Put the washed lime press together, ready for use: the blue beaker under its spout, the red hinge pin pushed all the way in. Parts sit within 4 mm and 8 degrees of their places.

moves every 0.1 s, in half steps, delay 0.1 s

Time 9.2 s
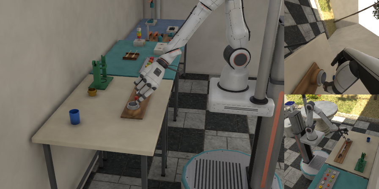C527 R495690617438578513479500402048t522519677i522614678m509562605r486557594l470555585e605560646

hold
R499500503
R488512509
R476528515
R470540518500502500500
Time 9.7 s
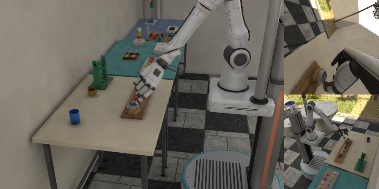C527 R494692618438578513479500402048t522519677i522614678m509562605r486557594l470555585e604561646

R471542515
R478536510
R484528508501500502500
R493514503
hold
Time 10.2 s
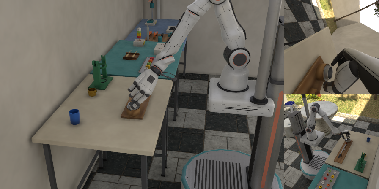C527 R487702621439578514478500402048t522519677i522614678m509562605r486557594l470555585e590565647

hold
hold
Rt500504500i500497500
Rt500506500i500495500
R500500500
Rt500505500i500495500
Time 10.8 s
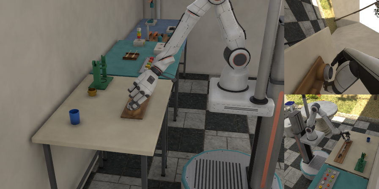C527 R487702621438577514478500402044t522522677i522612678m509562605r486557594l470555585e589565646

Rt500504500i500495500
Ri500495500
Rt500504500i500495500
Rt500504500i500495500
R503498501t500505500i500495500
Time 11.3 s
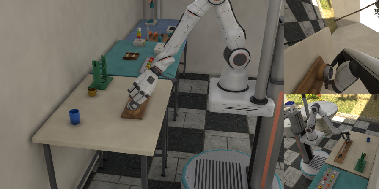C527 R487703621438577514478500402035t522528677i522605678m509562605r486557594l470555585e589566646

Rt499500500i500499500
Rt500504499i500496499m500500499r500500499l500500499
Rt501508498i501492498m500500496r500500496l500501497
R501496502t502512498i501488498m500500495l501500496
R503480501t501511498m500500495r500500496l501501496
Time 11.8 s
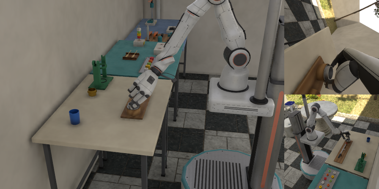C527 R487702621438577514478500402031t521530676i522603678m509562603r486557592l470556583e589566646

R503460501m500500496r500500496l501501496
R503444501m500500496r500500496
R498434505502502499500m500500496r500501496l501501497
R479434525503510501500m500500496r500501496l500501497
R461438549504520505500m500500496r500501496l500501497
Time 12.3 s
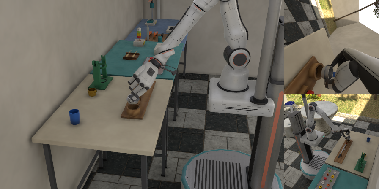C527 R486690622438577515477501403031t522530676i522602678m509562596r486558586l470557577e598562647

R451442563505526509500m500500496r500501496l500501497
R453442569507530508500m500500496l500501497
R455440573507532508500m500501497r499501497
R455442574505530509500
R456446576505530507500m500502498r499502499l500501499
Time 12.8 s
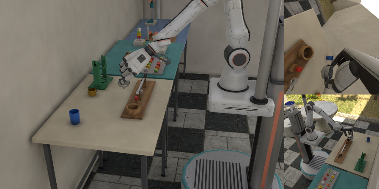C527 R473674641440572535452503412031t522530676i522602678m509563590r486559580l469559573e605560647

R456450581507532506500
R453454584506534504500
R451458587503536503500
R451460587503536503500
R450460589503536501500
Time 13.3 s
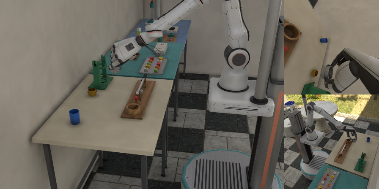C527 R461662664452569554428503431032t522530676i522602678m509564589r485560580l469560572e603561648

R451460591501534502500
R452460593501534502500
R457466589500534500500
R457468585498532501500
R459474579499530503500
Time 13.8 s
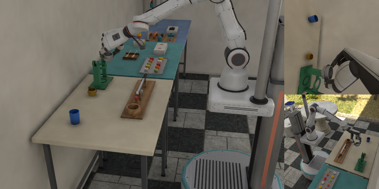C527 R450654688472570565409503458032t522530676i522602678m509564589r485560580l469560572e591565651

R462480576499530503500
R467488572499528503500
R468492568499524503500
R469498565496524501500
R469504561496522501500
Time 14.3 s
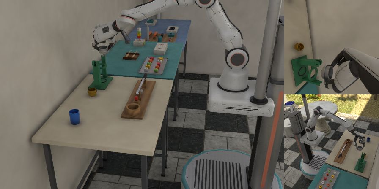C527 R441651708489573568401501483032t522530676i522602678m509564589r485560580l469560572e578571655

R472508557496522501500
R476510556496522501500
R480512555496520501500
R484514549496518501500
R488512537496514501500
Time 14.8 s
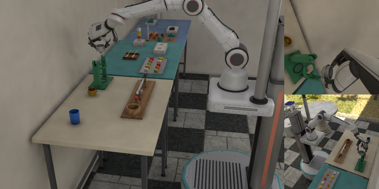C527 R434653723503577564400500504032t522530676i522602678m509564589r485560580l469560572e566582660

R494508524498508501500
R498504511500504500500
hold
hold
hold
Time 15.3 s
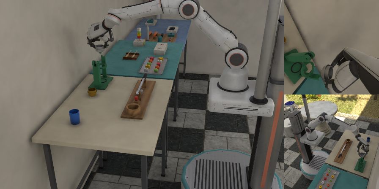C527 R433655727507578563401501510032t522530676i522602678m509564589r485560580l469560572e561587663

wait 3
R502498499
hold
hold
R501518497
R500542496501500502500
R498564494
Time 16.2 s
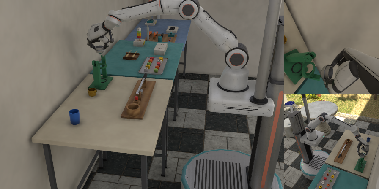C527 R433658726507578563401500510032t522530676i522602678m509564588r485560580l469560572e561587663

R498568494
R501558497
R502540499
R502518499499500503500
hold
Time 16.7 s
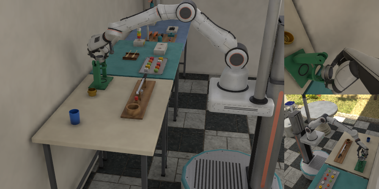C527 R432673726506577563401500510032t522530676i522602678m509564589r485560580l469560572e558591663

hold
hold
R504512500
R504526499
R504528499
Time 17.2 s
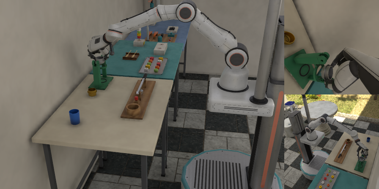C527 R432675726506578563401499510032t522530676i522602678m509564589r485560580l469560572e557591663

R502518499
R502510499
R503512501
R503514501
R504516499
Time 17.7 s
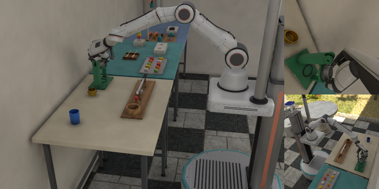C527 R432681726506578563401499510032t522530676i522602678m509564589r485560580l469560572e556592663

R504510499
hold
hold
R502498499t500508499i501492499r500501499
R502500499t500503500i500497500
Rt500499500i500501500r500499500
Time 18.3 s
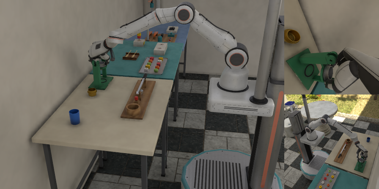C527 R432683725506578563401499510032t522530676i522602678m509564588r486561580l469560572e556593664

Rt500499500i500501500r500499500
Rt500498500i500502500
Rt500498500i500502500
Rt500494500i500506500m500499503r500500502l500499502
Rt500492500i500508500m500498509r500499505l501496504
Rm500497510l502495506
Rm500498511r500498509l501499506
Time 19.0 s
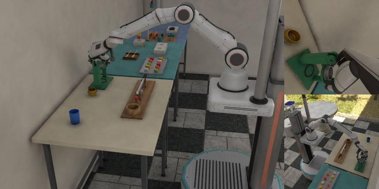C527 R432683725506578563401499510042t521523676i522609678m509563592r486559582l469558574e555593663

Rm500500508l501500504
R500480494r500499506l501499504
R500458483m500501503r500500503l501499504
R498438467501498504500r500500503
R496430455502498506500m500500501l500500502
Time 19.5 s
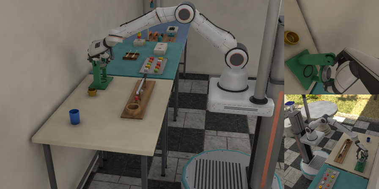C527 R432679724505577563401499510046t521520676i522613678m509562604r486557592l470555582e556592663

R492428439505494507500l500500502
R491438426505492507500
R492480417504490505500
R490526416504490499500
R489562419502490495500
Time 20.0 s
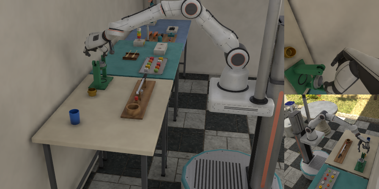C527 R429664706496575566400492503046t521520676i522613678m509562605r486557594l470555585e562584655

R490572423502490495500
R493572426502490495500
R494572427502490495500
R493566430500490496500
R493562430501488497500
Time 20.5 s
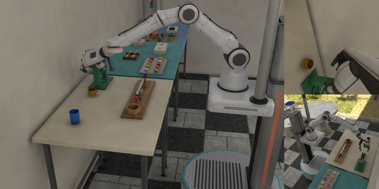C527 R426683685494573568400497494046t521520676i522613678m509562605r486557594l470555585e556590647

R494548445501490497500
R499536462499494498500
R501516480
hold
hold
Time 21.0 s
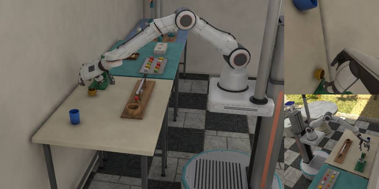C527 R424695672491573568401500488046t521520676i522613678m509562605r486557594l470555585e552595642

hold
hold
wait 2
R501498504
hold
hold
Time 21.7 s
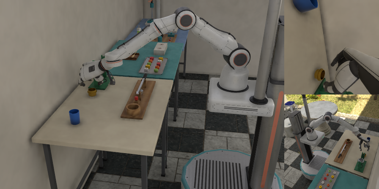C527 R424695672491573568401500488046t521520676i522613678m509562605r486557594l470555585e552595642

hold
R500514513t500502500i500498500
R500534523500498500500t500506500i500495500m500500498r500500499l501501498
R499546530t500503500i500498500m500499500r499500500l501500500
R498544529t500501500m500500501r500500501
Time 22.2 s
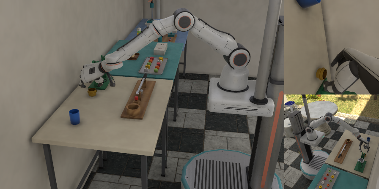C527 R423700675491573568401500487042t521523676i522610678m509562604r486557593l470556584e551597644

R498536524t500498500i500502500r500500501l500500501
R500528517
R500512511
hold
hold
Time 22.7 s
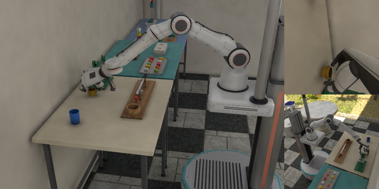C527 R422708680491573568401500487044t521522676i522611678m509562606r486557594l470555585e548602646

hold
Rt500504500i500497500
R501500502502500499500t500506500i500495500
Rt500506500
R503498501t500505500i500495500
Rt500504500i500495500
Rt500504500i500495500
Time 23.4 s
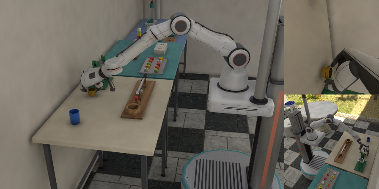C527 R422708680491573568401500487035t522528677i522606678m509562606r486557594l470556585e547602646

Rt500504500i500495500
Rt500504500i499495500
Rt500504500i499495500
Rt500504500i500494500
Rt500501500i500497500
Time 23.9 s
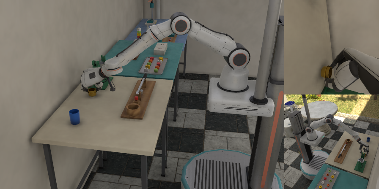C527 R422708680491573568401500487026t521533677i521599679m509562606r486557594l470556585e547602646

Rt501504499i501494498m500500498r500500498l500500499
R503494501t501509498i501490497m500499495r500500496l501500496
R503474501t501512497i501488497r500500496
R501448502499500503500i501490498m500500495r500500496l501501496
R500424511500502504500t500511498m500500495r500500496l501501496
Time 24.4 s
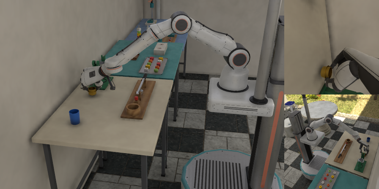C527 R422704680491573568401500487024t522534676i522597678m509561601r486557590l470556581e548601646

R501408521500504506500r500500496
R502398527500504506500i501489498m500500496r500501496l501501497
R505396530501504508500m500500496r500501496l500501497
R508394533502506510500
R511398534499506509500m500500496r499501496l500501497
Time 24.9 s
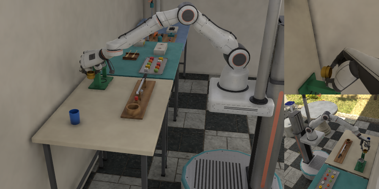C527 R422679686488571569401493490024t521534676i522597678m509562594r486558584l470558576e556590648

R512404544500508506500
R517416556501510504500t501511498m500501497r499501497l500501498
R518436577501512502500
R520460593501514497500m500502498r500502498l500501499
R519490602500514494500
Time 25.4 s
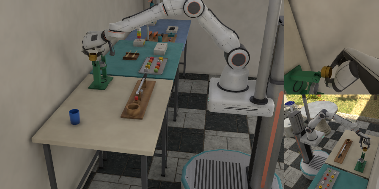C527 R426657702491571570401489498025t521534676i521597678m509562590r486559580l469559573e564582652

R520518597498512490500
R517544585498512488500
R515556567498510488500
R511554541499506492500
R507540519
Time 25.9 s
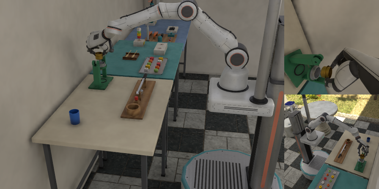C527 R431667725506573568400500509025t521534676i521597678m509564589r486560580l469559573e559588661

R503520503502500499500
hold
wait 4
R502498499
hold
hold
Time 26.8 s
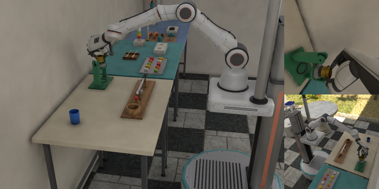C527 R432671726507573568400500510025t521534676i521597678m509564589r486560580l469559573e557591662

R504508499
R506516498
R504516499
R502510499
R502510499
R503514501
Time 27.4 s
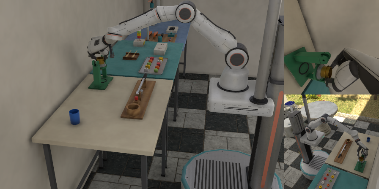C527 R432675725507573568400500510025t521534676i521597678m509564589r486560580l469559573e556591662

R503518501
R503518501
R502510499
hold
hold
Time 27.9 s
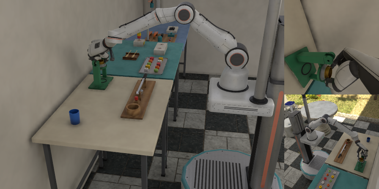C527 R432679726507573568400500510025t521534676i521597678m509564589r486560580l469559573e555593662

hold
Rt500505499i500495499
R503500501t501500500i500499500
Rt500499500i500501500
Rt500498500i500502500
R504498499t500498500i500502500
Rt500497500i500503500
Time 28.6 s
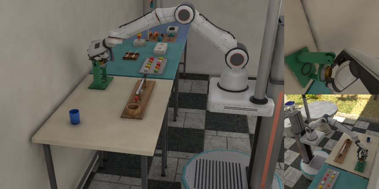C527 R432679726507573568400500510028t521532676i521599678m509564589r486560580l469559573e555593662

R502498499t500492500i500508500m500499506r500500504l501497503
Rt500494500i500508500m500499508r500498505l500498504
Rm500499508r500497511l501497508
Rm500500509r500498508
R501492497m500500508r500499506l501500505
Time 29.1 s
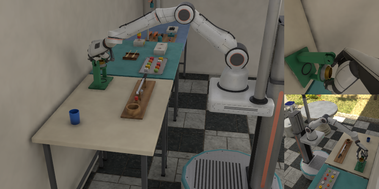C527 R432679725507573568400500510039t521525676i521608678m509563596r486558585l469557577e555593662

R500472489m500499506r500500503l500500502
R500450478m500499503r500500503l500500503
R501432474
R499430468495500504500m500500501
R496446455485500510500
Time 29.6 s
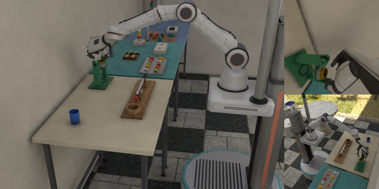C527 R432670721507572569400500509039t522525676i521608678m509561605r486557593l469556584e558589660

R493468441476500515500
R492480434472500517500
R496488433470500518500
R495490431469502520500
R495494431467502521500
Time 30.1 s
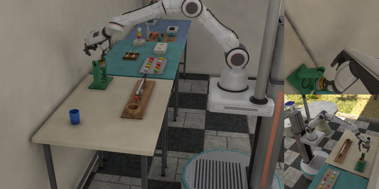C527 R429662705496585552401489510039t521525676i521608678m509562605r486557593l469556584e564582657

R495500431467502519500
R496506433466502517500
R495512431465502515500
R495516431466504513500
R496520433466504513500
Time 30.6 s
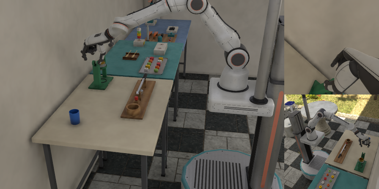C527 R426664684481595525405476518039t521525676i521608678m509562605r486557593l469556584e569578654

R495524431464506513500
R495524431464506512500
R495526431466506511500
R498528432466506511500
R498528432465508509500
